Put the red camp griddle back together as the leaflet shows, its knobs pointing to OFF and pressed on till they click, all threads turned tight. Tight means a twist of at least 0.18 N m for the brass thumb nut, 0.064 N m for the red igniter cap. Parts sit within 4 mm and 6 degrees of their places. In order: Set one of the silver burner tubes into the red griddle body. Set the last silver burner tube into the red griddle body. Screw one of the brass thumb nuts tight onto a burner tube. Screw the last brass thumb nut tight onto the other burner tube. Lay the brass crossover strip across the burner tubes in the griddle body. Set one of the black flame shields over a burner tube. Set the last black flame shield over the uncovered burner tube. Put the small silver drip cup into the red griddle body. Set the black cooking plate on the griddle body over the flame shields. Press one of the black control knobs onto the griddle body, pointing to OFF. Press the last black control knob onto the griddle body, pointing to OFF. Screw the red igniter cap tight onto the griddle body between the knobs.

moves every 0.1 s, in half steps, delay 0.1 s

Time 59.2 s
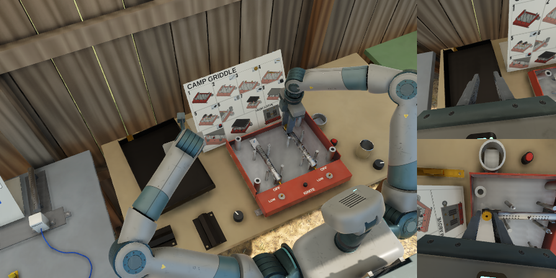C555 R564797466500600499529499404032e639706433 L461766426478582553593500537041e438734318

R503496499500498500500
R502486501502488501500e509512514
R501478503502472501500e521530534
R501480503502442501500e532552555
R502488501500418500500e529558558
R502494501500406500500
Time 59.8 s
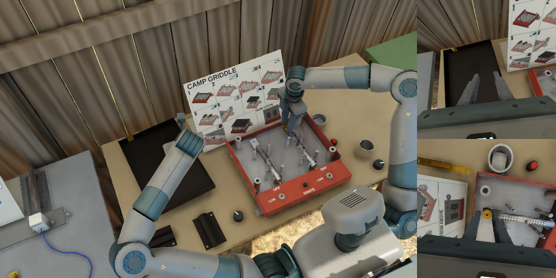C555 R564794466500600500553500415032e644712439 L461766426478582553593500537041e438734318

R502498501500402500500
R503498499500388500500
R503498499500370500500
R503500499499358502500e512550541
R503500499499352502500
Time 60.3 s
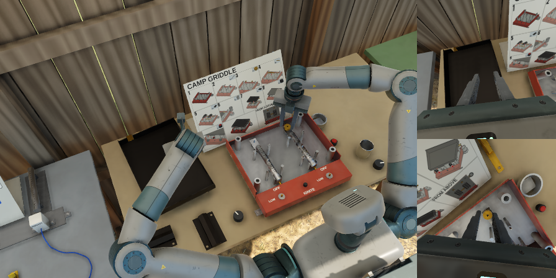C555 R564794466500600500598500483032e647721448 L461766426478582553593500537041e438734317

R503500499500350500500
R503498499500350500500
R503498499500356500500e501544530
R503498499500362500500e501532520
R503498499500362500500
